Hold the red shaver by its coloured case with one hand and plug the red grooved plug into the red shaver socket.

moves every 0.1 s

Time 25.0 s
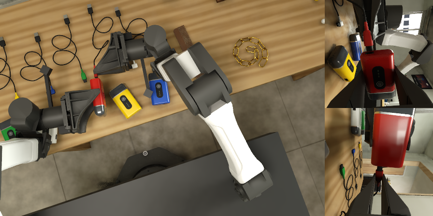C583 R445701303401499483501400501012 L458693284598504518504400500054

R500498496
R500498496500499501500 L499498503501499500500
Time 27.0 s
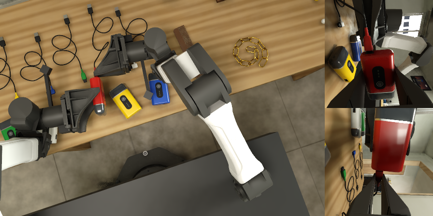C583 R445700300402498481502400503012 L456693286598505521505400501054

R516505453502472499500 L475487541513475505500
L475486541
hold
L476486540
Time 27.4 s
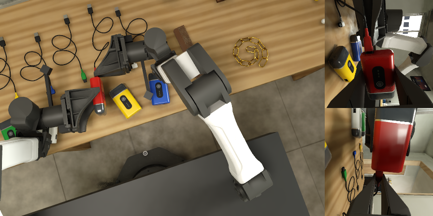C583 R445701300402498480501400503012 L456694286598505521505400502054

R517504453501471499500 L477484537515477505500
R518505451500470498500 L480483534516479504500
R520505449499468498500 L481481532517481504500
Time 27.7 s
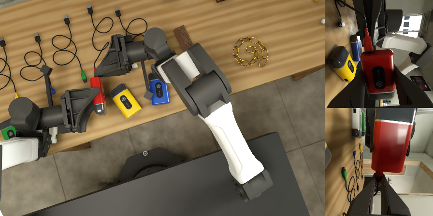C583 R445700300402498480501400504012 L456694286598505521505400502054

R521506448499467497500 L483480530518482504500
R520506452500470498500 L482481531517481504500
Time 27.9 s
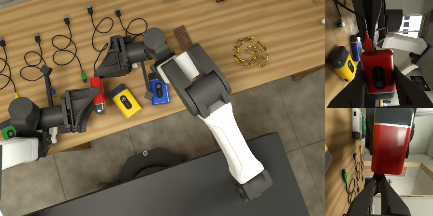C583 R445700299402498478501400505012 L456694286598505521505400502054

R519506455501472499500 L480483533516480504500
R518506456
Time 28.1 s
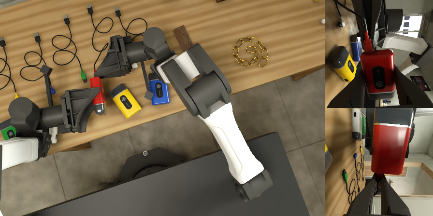C583 R445701299402499478500400505012 L456694286598505521505400502054

R519505456502473500500
hold
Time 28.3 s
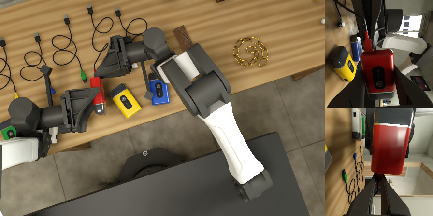C583 R445701299402498478501400505012 L456694286598505521505400502054

hold
R515504462502476500500 L483484528514482504500
R512503468503480500500 L485486524513485503500
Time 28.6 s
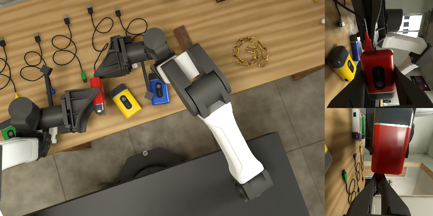C583 R445701299402498478501400505012 L456694286598505521505400501054

R509502474503484500500 L489488520511487503500
R507501481502488500500 L492490516510490502500
R505500487502492501500 L495492511508493502500
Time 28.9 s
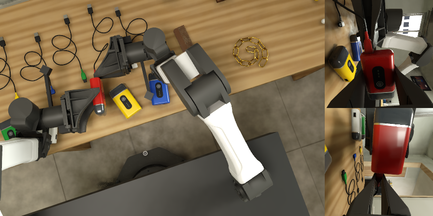C583 R445701299402499478500400504012 L457693285598505521504400501054

R503499493502496501500 L497494507506496501500
R502498500502499502500 L499496502505498501500
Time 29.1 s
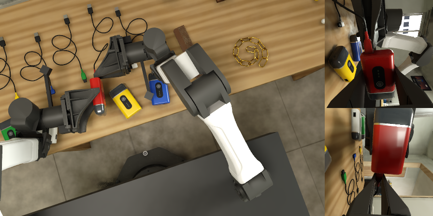C583 R445701300402499479500400503012 L457693285598505521504400501054

R500497505502502502519 L501497499503500500500
R500497506502503502500 L501498498503501500500
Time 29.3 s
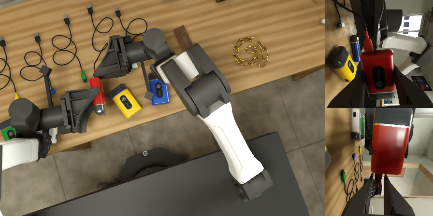C583 R445701300402499480501400502030 L457694285598505521505400501054

L501497498
hold
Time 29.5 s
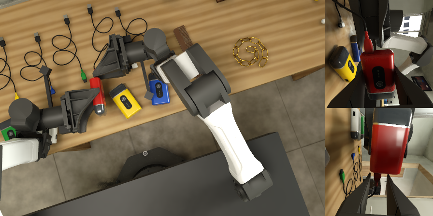C583 R445700301402498481502400502031 L457694285598505520504400501054

hold
R500500502500501500500
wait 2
R505500502500500500500
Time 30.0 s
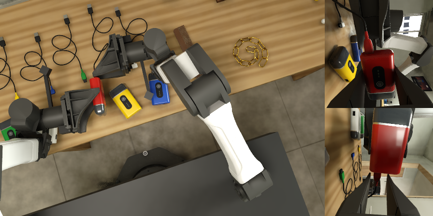C583 R445700301402498481502400501031 L457694285598505520504400501054

R511499504500499501503 L500497499502500500500
R521495510 L499498500500498501500
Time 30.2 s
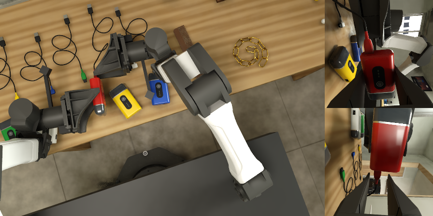C583 R447700302402498482502400502034 L457694284598505520504400501054

R530489515500499501503 L497499500496495502500
R534484519500498501500 L495499502491491504500
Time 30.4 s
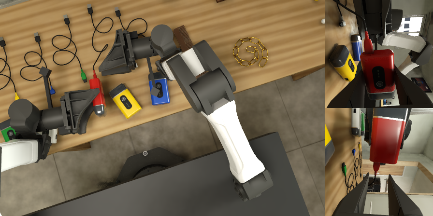C583 R451700305402498483502400502037 L457693284598505521505400503054

R534479520 L492502503486487507500
R528480517500497501500 L489508503480483512500
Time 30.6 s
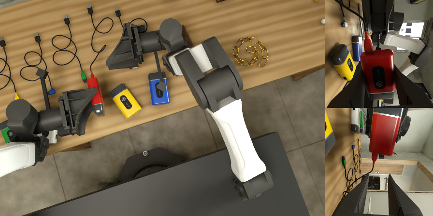C583 R456697309402497483503400501037 L456692284596509526507401508054

R522483512499497500500 L487515502475480517500
R513489506498497500500 L485523500472479521500
